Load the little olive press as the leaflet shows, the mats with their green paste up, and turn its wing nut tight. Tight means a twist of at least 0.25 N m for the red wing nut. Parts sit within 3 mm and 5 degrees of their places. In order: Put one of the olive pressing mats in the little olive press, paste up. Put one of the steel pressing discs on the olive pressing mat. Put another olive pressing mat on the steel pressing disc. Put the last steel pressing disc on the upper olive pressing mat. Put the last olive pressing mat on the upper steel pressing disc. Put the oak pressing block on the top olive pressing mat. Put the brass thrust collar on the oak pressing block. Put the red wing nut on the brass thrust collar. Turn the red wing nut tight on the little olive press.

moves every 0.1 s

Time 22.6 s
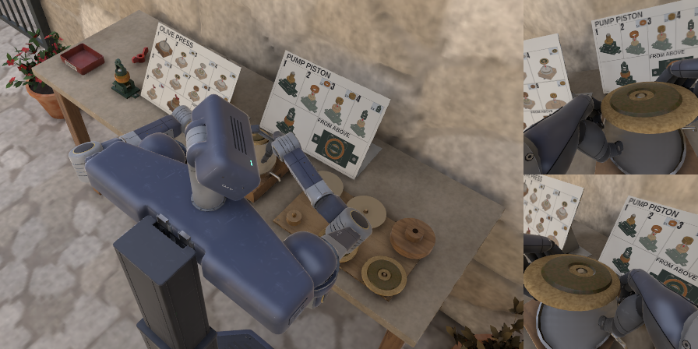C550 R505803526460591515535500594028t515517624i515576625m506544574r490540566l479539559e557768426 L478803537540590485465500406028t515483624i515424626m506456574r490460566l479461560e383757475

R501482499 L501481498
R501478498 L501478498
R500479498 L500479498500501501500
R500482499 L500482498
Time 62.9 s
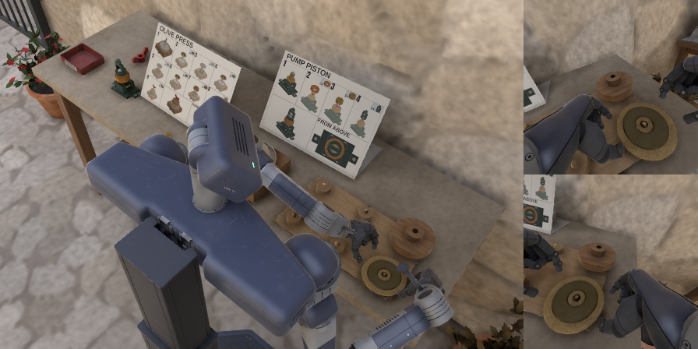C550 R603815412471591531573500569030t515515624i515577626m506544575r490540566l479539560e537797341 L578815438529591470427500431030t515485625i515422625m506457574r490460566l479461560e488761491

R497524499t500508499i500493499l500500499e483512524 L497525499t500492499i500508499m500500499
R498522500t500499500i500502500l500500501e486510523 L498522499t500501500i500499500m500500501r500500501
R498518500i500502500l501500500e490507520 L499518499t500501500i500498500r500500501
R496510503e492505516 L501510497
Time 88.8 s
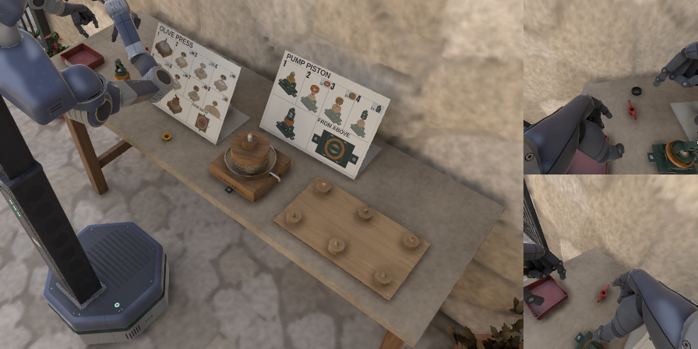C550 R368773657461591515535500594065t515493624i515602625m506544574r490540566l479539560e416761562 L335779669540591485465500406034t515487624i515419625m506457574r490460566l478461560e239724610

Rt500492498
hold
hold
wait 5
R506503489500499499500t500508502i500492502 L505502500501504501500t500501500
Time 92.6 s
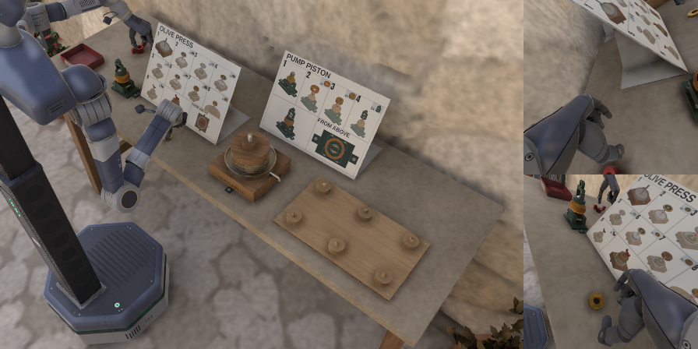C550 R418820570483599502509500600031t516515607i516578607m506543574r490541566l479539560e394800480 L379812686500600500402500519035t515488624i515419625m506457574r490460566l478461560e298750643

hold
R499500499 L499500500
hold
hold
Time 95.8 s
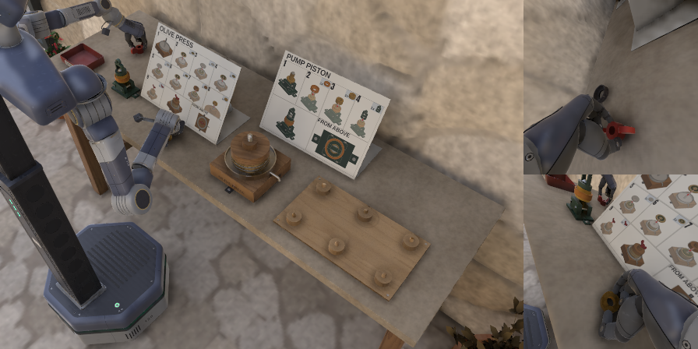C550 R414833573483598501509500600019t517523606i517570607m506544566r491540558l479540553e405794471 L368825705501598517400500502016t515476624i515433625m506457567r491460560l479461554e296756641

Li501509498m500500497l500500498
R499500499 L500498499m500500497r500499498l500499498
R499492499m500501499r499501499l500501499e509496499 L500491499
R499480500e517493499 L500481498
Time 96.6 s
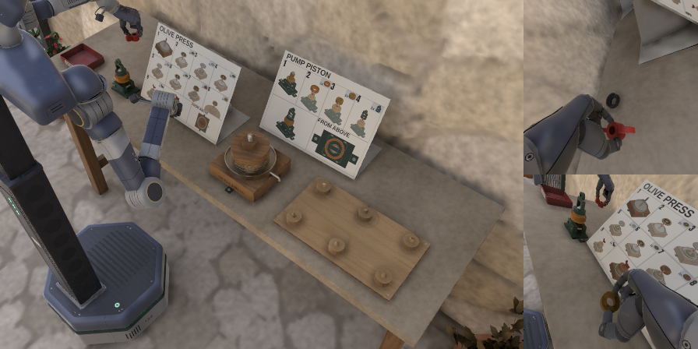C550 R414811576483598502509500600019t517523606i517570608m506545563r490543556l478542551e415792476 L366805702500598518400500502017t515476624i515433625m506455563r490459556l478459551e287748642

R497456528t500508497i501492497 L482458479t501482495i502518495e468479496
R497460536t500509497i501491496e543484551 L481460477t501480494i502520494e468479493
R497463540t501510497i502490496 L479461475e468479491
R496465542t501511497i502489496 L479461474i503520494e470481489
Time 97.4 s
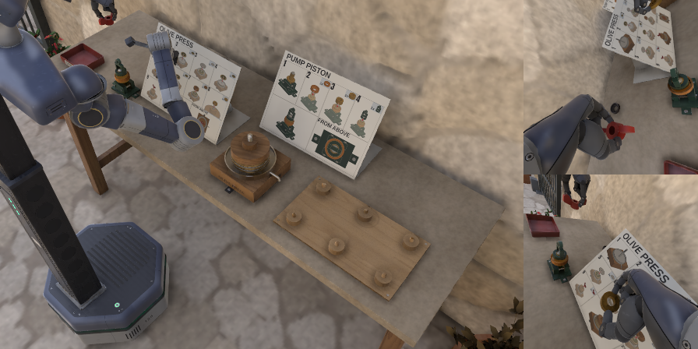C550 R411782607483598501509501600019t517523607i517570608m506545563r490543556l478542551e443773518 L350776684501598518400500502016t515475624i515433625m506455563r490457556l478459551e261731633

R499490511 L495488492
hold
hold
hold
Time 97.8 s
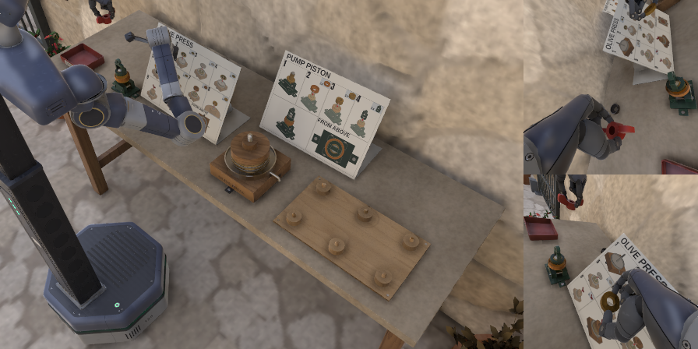C550 R411780610483598501509500600019t517523607i517570608m506545563r490543556l478542551e443770521 L349773682501598517400500502016t515475624i515433625m506455563r490457556l478459551e260730632

hold
hold
B500498500
B499491500
B498481500
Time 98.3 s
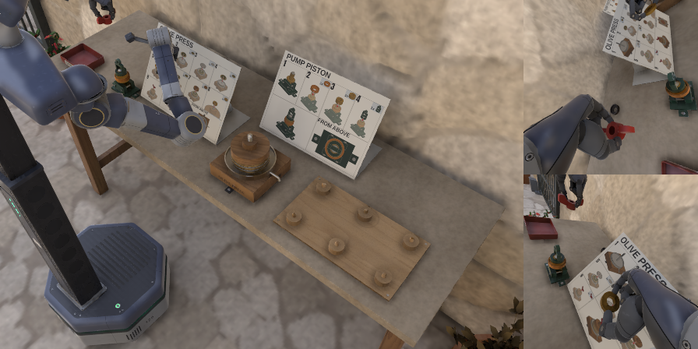C550 R412780609483599501509501600019t517523607i517570608m506545563r490543556l478542551e444771520 L350774681501599517400501502016t515475624i515433625m506455563r490457556l478459551e261730631

B496471500
B495461499
B494453499
B494446500
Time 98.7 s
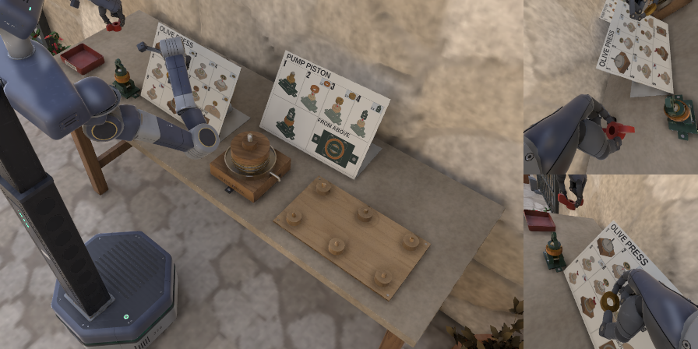C550 R425780594483598501509500600019t517523607i517570608m506545563r490543556l478542551e455771507 L363773667501598517400500502016t515475624i515433625m506455563r490457556l478459551e272729619

B493441500
B492437500
B492434499
B492433499
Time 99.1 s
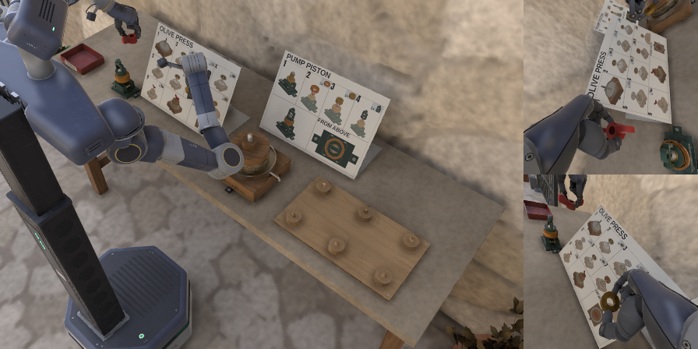C550 R444780574483598501509500600019t517523607i517570608m506545563r490543556l478542551e474771488 L382773646501599517400500502016t515475624i515433625m506455563r490457556l478459551e290730599

B492433499
B492434500
B492437500
B493443500
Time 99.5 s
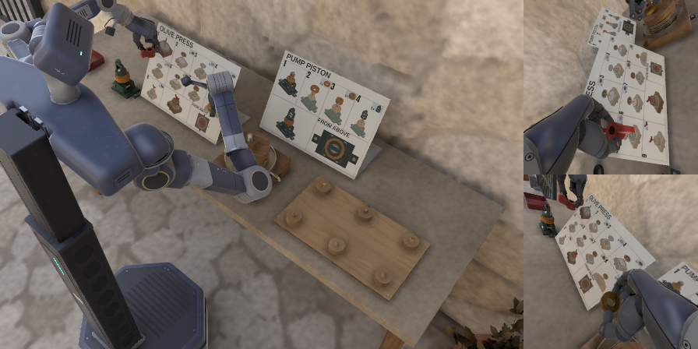C550 R464780553483598502509500600019t517523607i517570608m506545563r490543556l478542551e493771466 L402773625501598517400500502016t515475624i515433625m506455563r490457556l478459551e310730578

B494449499
B494456499
Lt500481495 B495465500
B497474500
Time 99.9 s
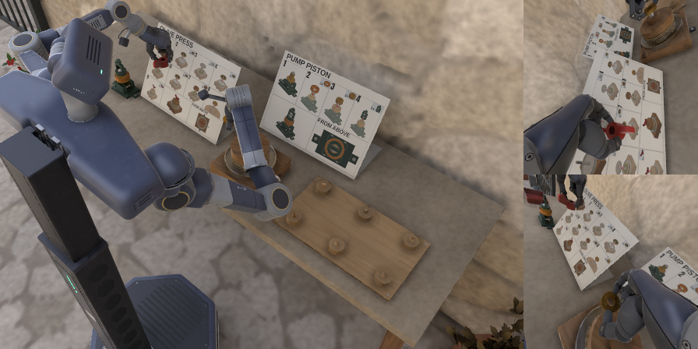C550 R476780539482598502509500600019t517523607i517570608m506545563r490543556l478542551e506771452 L414773611500598518400500502016t515475624i515433625m506455563r490457556l478459551e323730564

B498484500
B499493500
hold
hold
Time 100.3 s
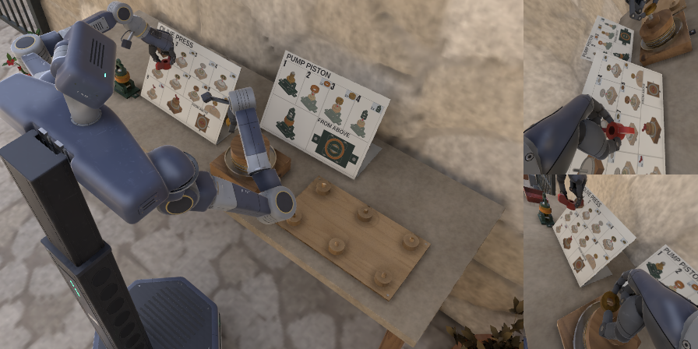C550 R478780537483598502509500600019t517523607i517570608m506545563r490543556l478542551e509771448 L416773610501598517400500502016t514475624i515433625m506455563r490457556l478459551e326730560

hold
hold
hold
hold
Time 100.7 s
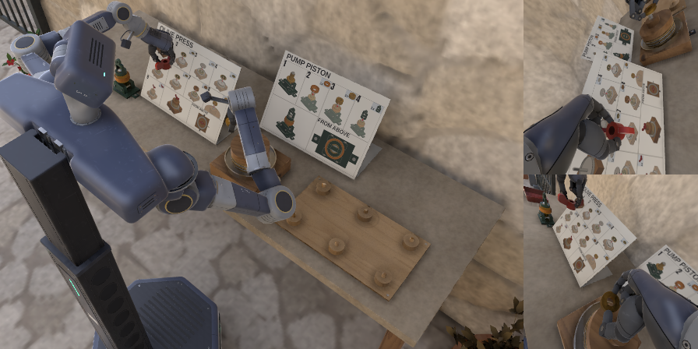C550 R478780537483598501509500600019t517523607i517570608m506545563r490543556l478542551e509771448 L416773610501598517400500502016t514475624i515433625m506455563r490457556l478459551e326730561

hold
hold
R507501496500501500500 L508499491
R516502492500503500500 L519499481
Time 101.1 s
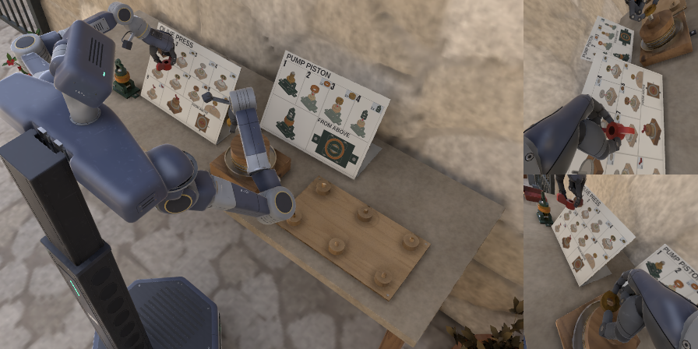C550 R479780537483598501510500599019t517523607i517570608m506545563r490543556l478542551e509771448 L418774608501599517400501502016t514475624i515433625m506455563r490457556l478459551e327730561

R526503487500505500500 L530499471e511493507
R532505485501506500500 L538499465e517489510
R528505487501506500500 L540500463e520487511
R519503491500504500500 L540500463e524487512
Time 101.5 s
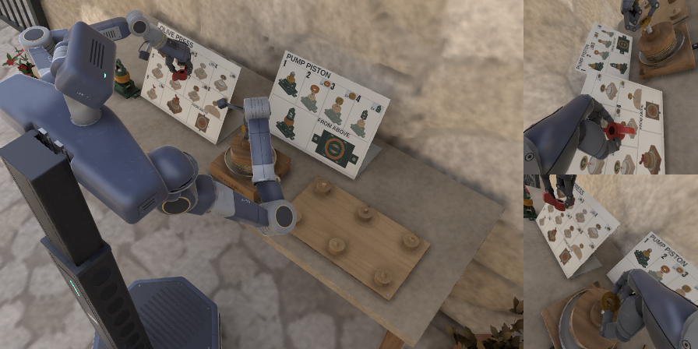C550 R491782532483598504519500598019t517523607i517570608m506545563r490543556l478542551e509774440 L434774594500598517400500502016t514475624i515433625m506455563r490457556l478459551e333725564

R509500495 L539499463e526487512
L537497465e531488512
L530497471e527489509
L521496479
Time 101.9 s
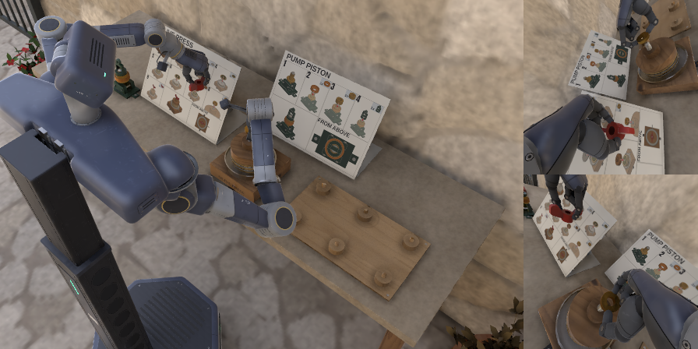C550 R493782531483598503519500598019t517523607i517570608m506545563r490543556l478542551e509774438 L449774581500598517400500502016t514475624i515433625m506455563r490457556l478459551e344720569

R499499499 L510497489
L503498496
hold
Lt503481495
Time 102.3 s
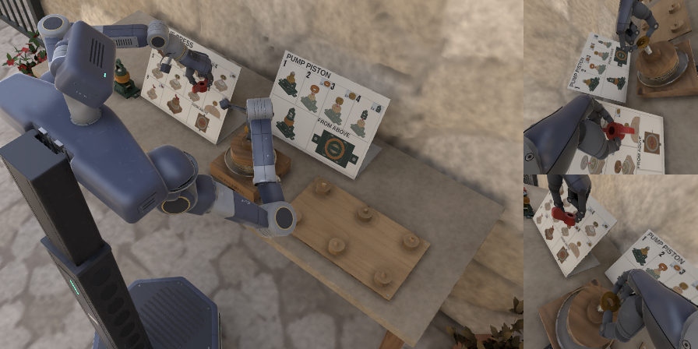C550 R493782531483598503519500598019t517523607i517570608m506545563r490543556l478542551e509774439 L451773579501598517400500502016t514475624i515433625m506455563r490457556l478459551e347719570

hold
hold
R498505499
R497510499
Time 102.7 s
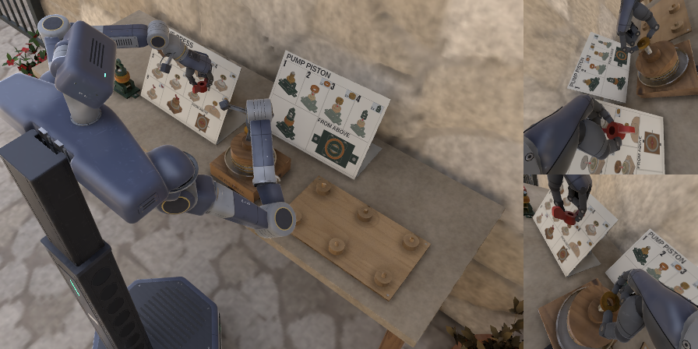C550 R492784531483598503519500598019t517523607i517570608m506545563r490543556l478542551e509774438 L451773579501599517400500502016t515475624i515433625m506455563r490457556l478459551e347719570

R498510499
R499509499
R499510499
R499511498
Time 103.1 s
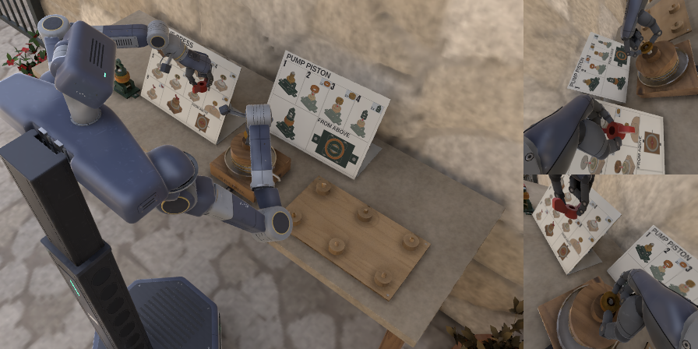C550 R492788531483598503519500598019t517523607i517570608m506545563r490543556l478542551e507777437 L451773579501599517400500502016t515475624i515433625m506455563r490457556l478459551e347719570

R499512499
R499511499t501509497i501492497
R500507499t500503499i500497499
Rt500499500i500501500 Lt500481495
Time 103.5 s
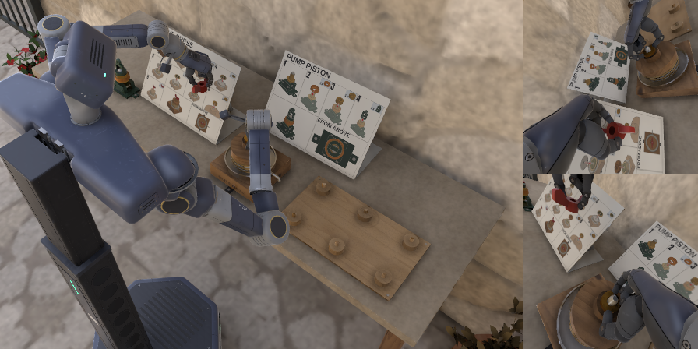C550 R492793531483598503519500598019t517523607i517570608m506545563r490543556l478542551e505780436 L451773579501599517400500502016t515475624i515433625m506455563r490457556l478459551e347719570

Rt500498500i500502500
Rt500496501i500503500
Rt499495500i499504500
Ri499504500m500499505r500498504l500498504
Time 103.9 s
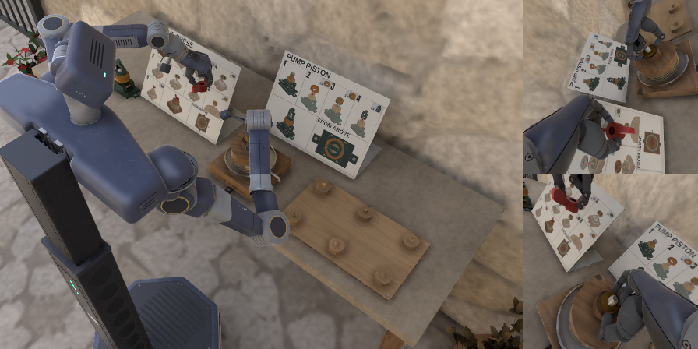C550 R492793532483598503519500598027t516518607i516575608m506545563r490543556l478542551e505780436 L451773579501599517400500502016t514475624i515433625m506455563r490457556l478459551e347719570

Rt500498499m500499506r500499504l500499503
Rm500500506r500498507l501498506
Rm500500506
Rm500500505r500500503l500500503
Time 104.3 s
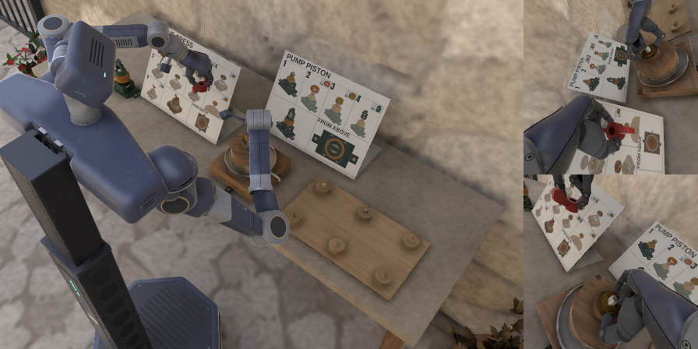C550 R492793532483598503519500598028t516517606i516576608m506544571r490540563l479539557e505780436 L451773579501599517400500502016t514475624i515433625m506455563r490457556l478459551e347719570

Rr500500502l500500502
Rm500500502r500500502l500500502
R499498498r500500502 L500496498
R500488497 L501487495
R504477495r500500501e511486503 L504479489e506497501
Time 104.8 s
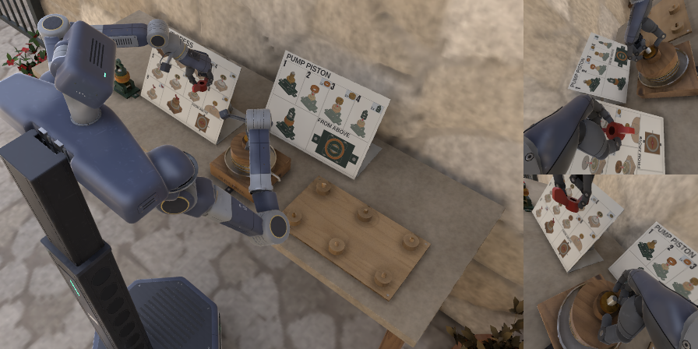C550 R492791531483598503519500598028t516517606i516577608m506544574r490541566l478539559e505779436 L451771578501598517400500502016t514475624i515433625m506455563r490457556l478459551e347718569

R515471486e513484496 L513481474500496500500e516498504
R527472475e511487486 L522488459500492500500e529500507
R535481468e506493477 L531493453500491500500e542495507
R539491464e501498473 L536497454501491500500e551488504
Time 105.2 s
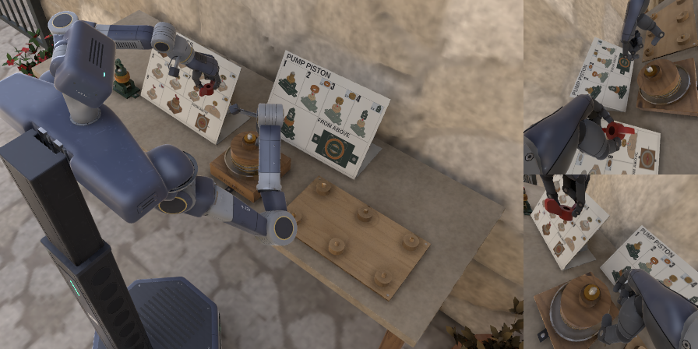C550 R500781524483599504519500598028t516517606i516577608m506544574r490540566l478539559e510774430 L458766567500599517400500495016t514475624i515433625m506455563r490457556l478459551e358717572

R540497463e498501472 L537499457501491500500e556485500
R540499464e497501474 L538499459500491500500t502481495e559487495
R539499464e497499477 L538499460500491500500e561489490
R539499464e497497479 L538500461500490500500e561493485
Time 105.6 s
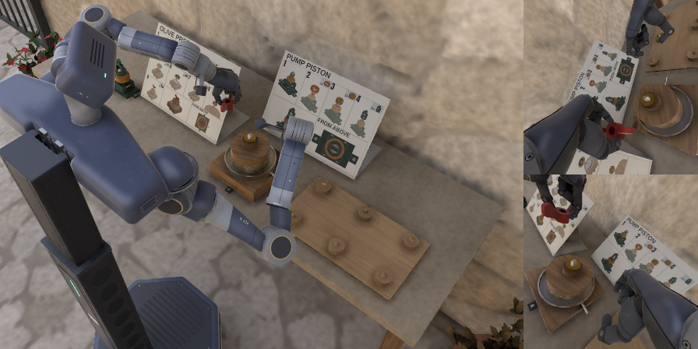C550 R518779509483598504519499598028t516517606i516577608m506544574r490540566l478539559e508774418 L475766548497598517402500481016t514475624i515433625m506455563r490457556l478459551e383711570

R540499465e499495482 L537506462500490500500e560499481
R538500467e500494485 L534513465500490499500e555504478
R530499474 L523519476500492499500e538507483
R520499482 L510521488500494499500
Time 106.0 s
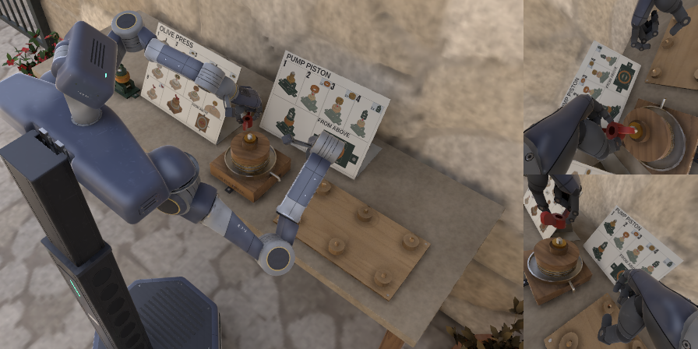C550 R536780494483598504519499598028t516517606i516577608m506544574r490540566l478539559e508772411 L491770533494598517406500467016t514475624i515433625m506455563r490457556l478459551e406711562

R509499491 L501513497
hold
L497499501
hold
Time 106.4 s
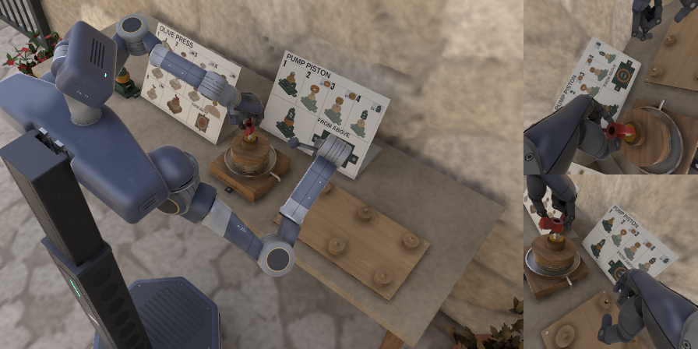C550 R540780491483598504519500598028t516517606i516577608m506544574r490540566l478539559e508772411 L492775531494598516407500463016t515475624i515433625m506455563r490457556l478459551e408713561

hold
hold
hold
R497498501
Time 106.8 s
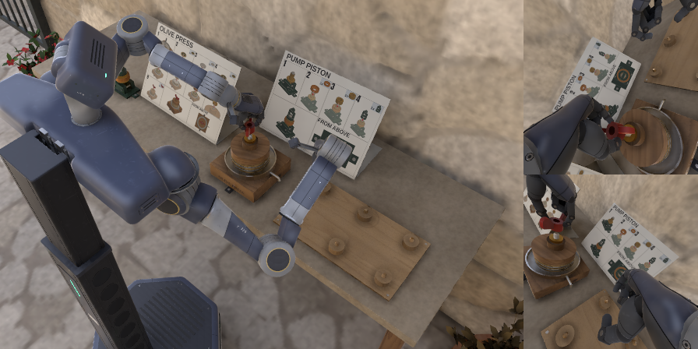C550 R540780491483598504519500598028t516517606i516577608m506544574r490540566l478539559e508772411 L492775531494598516407500464016t515475624i515433625m506455563r490457556l478459551e408713561

L497499501
hold
R498499500
hold
hold
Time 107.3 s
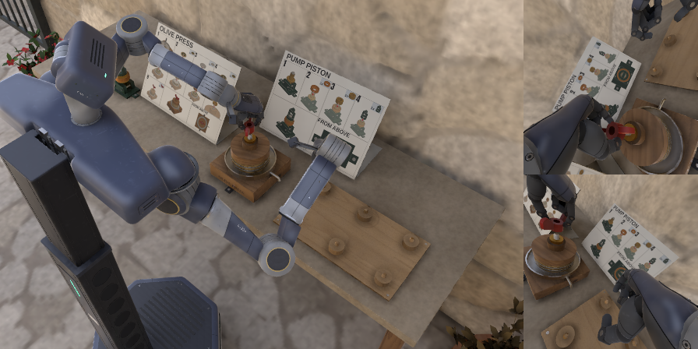C550 R539779491483598504519500598028t516517606i516577608m506544574r490540566l478539559e508772411 L492775532494598516407500464016t515475624i515433625m506455563r490457556l478459551e407713561

L499503499
L500508498
L500509498
L499506499
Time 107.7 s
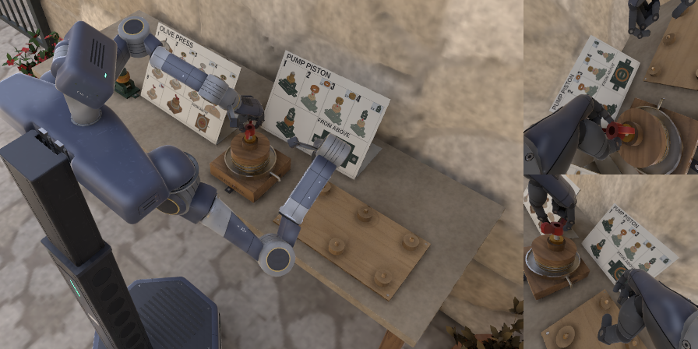C550 R539779491483598504519500598028t516517606i516577608m506544574r490540566l478539559e508772411 L492778531494598516407500464016t515475624i515433625m506455563r490457556l478459551e408715561

L498505500
L498505500500501500500
L498502500500507500500
L498500501500513500500e489501507
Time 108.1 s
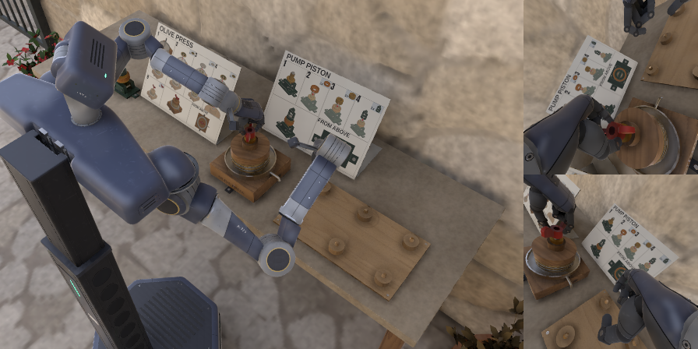C550 R539779491483598504519500598028t516517606i516577608m506544574r490540566l478539559e508772411 L492780531494598517405500468017t516476624i515433625m506455563r490457556l478459551e408717562

L498500501500516500500
L498500501500517500500
L498500501500517500500
L498500501500517500500e488504507
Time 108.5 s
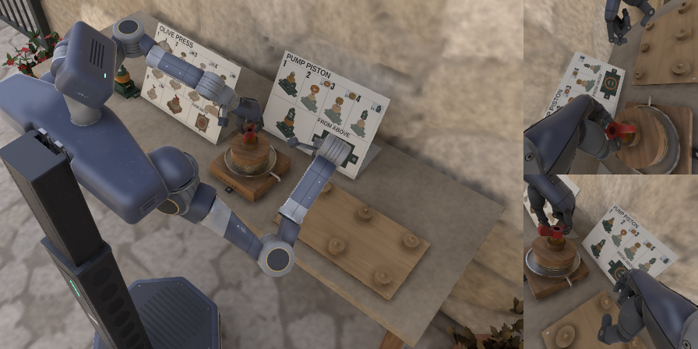C550 R539779491483598504519500598028t516517606i516577608m506544574r490540566l478539559e508772411 L492780531498598517400500491017t516476624i515433625m506455563r490457556l478459551e403718565

L498500501500517500500
L498500501500517499500
L498500501500517499500
L498500501500516500500t499485497i502515496
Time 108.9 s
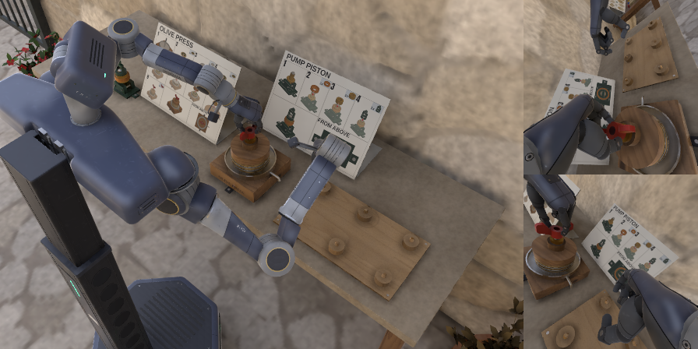C550 R539779491483598504519500598028t516517606i516577608m506544574r490540566l478539559e508772411 L492780531503598518401500514017t516476624i515433625m506455563r490457556l478459551e398720567

L498500502500510500500t500495499i501505499e496504502
Lt500501500i500499500
Lt500502500i500498500
Lt499503500i500497500
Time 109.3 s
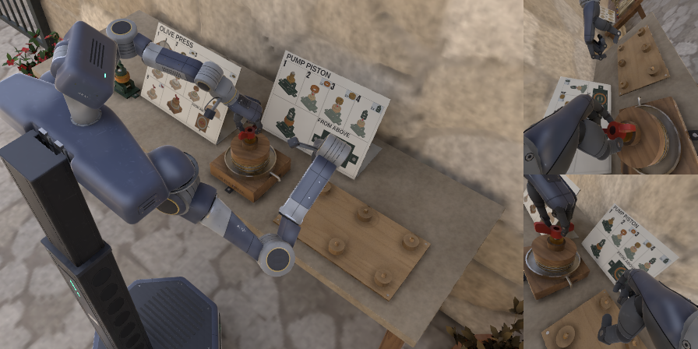C550 R539779491483598504519500598028t516517606i516577608m506544574r490540566l478539559e508772411 L492780531504598517403500525019t517478625i515432626m506455563r490457556l478459551e397721568

Lt499504500i500496500
Lt499507500i500492500m500501505r500502504l500500503
Lt499504500m500502507r500501504l500501503
Lm500502507r500502507l501502506
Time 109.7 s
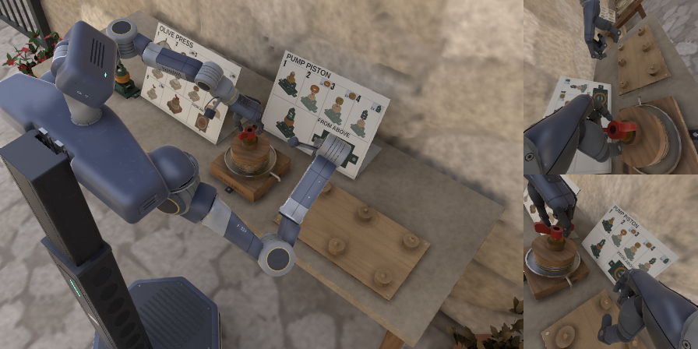C550 R539779491483598504519500598028t516517606i516577608m506544574r490540566l478539559e508772411 L492781531504598517403500525029t516484625i515424626m506457567r490459559l478459553e397721568

Lt499500500m500500506l500501503
Lm500499504r500500503
Lm500499503r500500502l500500502
Lr500500502
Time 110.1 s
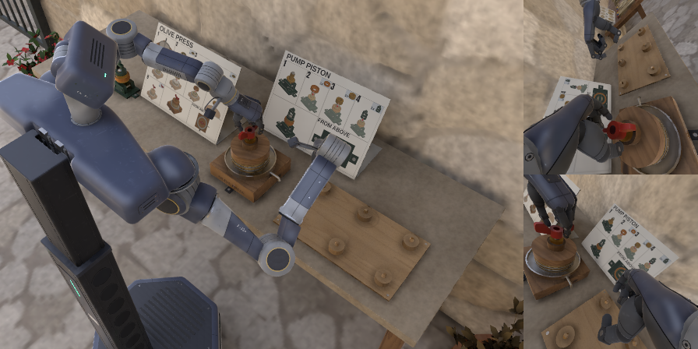C550 R539779491483598504519500598028t516517606i516577608m506544574r490540566l478539559e508772411 L492781531504598517403500525030t515484625i515422626m506457574r490460564l478460557e397721568

hold
Lr500500501l500500501
L499499498t500502500i500498500
L498496494l501500501
L496493489t500503500i500497500
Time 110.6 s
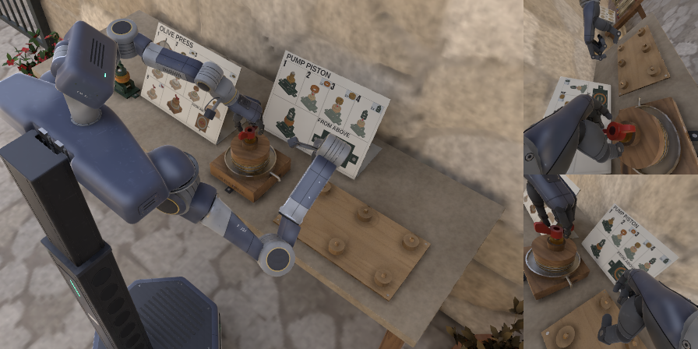C550 R539779491483598504519500598028t516517606i516577608m506544574r490540566l478539559e508772411 L492780530504598517403500525032t515485625i515421626m506457574r490460566l478460559e397721568

L487495485t500504500i500497500
L476498483i500497500e492494502
L466499492t500505500i500496500e478492507
L460499503e467494510
